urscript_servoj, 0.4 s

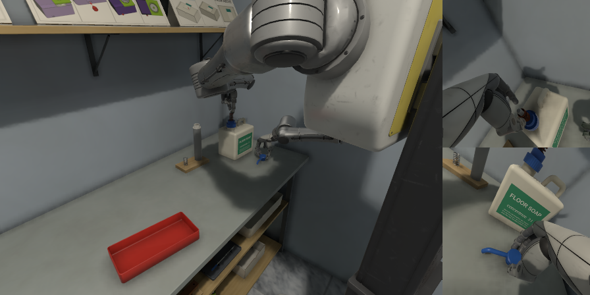R joints 13 28 -33 84 10 -46 35, 619 -284 27, 2 0 -100, 100 9 2, 31, tips 15 28 134, 26 75 135, 6 75 135, -11 47 60. L joints 71 4 -71 57 40 -56 60, 759 -170 271, -3 -9 -100, -96 29 0, 20, tips 14 -25 134, 16 -76 136, 6 -47 80, -11 -43 71. Torso joints 916. Base. Camera -183 546 629, 74 -51 -44, -57 -82 0
servoj([0.2199, 0.4957, -0.5833, 1.4617, 0.1722, -0.7975, 0.6034]) # right
rq_move(179) # right
set_thumb([0.015, 0.028, 0.134]) # right
set_index([0.026, 0.075, 0.135]) # right
set_middle([0.006, 0.075, 0.135]) # right
set_ring([-0.011, 0.047, 0.060]) # right
servoj([1.2358, 0.0728, -1.2329, 0.9889, 0.7030, -0.9736, 1.0464]) # left
rq_move(205) # left
set_thumb([0.014, -0.025, 0.134]) # left
set_index([0.016, -0.076, 0.136]) # left
set_middle([0.006, -0.047, 0.080]) # left
set_ring([-0.011, -0.043, 0.071]) # left
set_torso([0.916])
set_base([0.000, 0.000, 0.0000])

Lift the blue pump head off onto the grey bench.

rq_move(173) # right
set_thumb([0.015, 0.027, 0.134]) # right
set_index([0.026, 0.076, 0.135]) # right
set_middle([0.006, 0.076, 0.135]) # right
servoj([1.2054, 0.0454, -1.2479, 0.9317, 0.6775, -0.9233, 1.0422]) # left
rq_move(223) # left
set_thumb([0.015, -0.030, 0.134]) # left
set_index([0.016, -0.070, 0.136]) # left
set_base([0.000, 0.000, -0.0003])
